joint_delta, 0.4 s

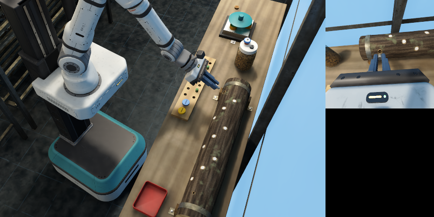R joints -29 19 130 33 -28 -19, 579 225 140, 82 16 -56, 19 -98 0, 11. Torso joints 478. Base. Camera 839 -567 1161, -30 47 -83, 84 54 0

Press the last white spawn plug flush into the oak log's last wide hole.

R511542463476499517489 B500500500
